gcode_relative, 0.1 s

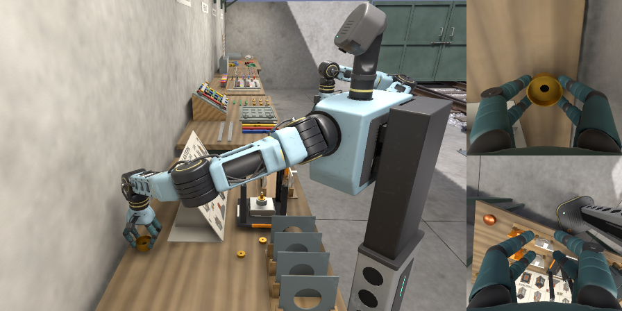R 325 -292 296, 0 0 -100, -93 37 0, 29, tips 19 -23 131, 19 22 131, -19 22 131, -19 -22 131. L 480 488 26, 0 0 -100, 76 65 0, 37, tips 19 27 130, 19 -26 131, -19 -26 131, -19 27 131. Base. Camera -319 836 676, 67 -63 -39, -69 -73 0

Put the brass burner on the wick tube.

T1 G91 G1 X0.0 Y0.0 Z0.0 A0.0 B0.0 C0.0 S28.5
T2 G91 G1 X0.2 Y0.0 Z23.7 A0.0 B0.0 C0.0 S22.6
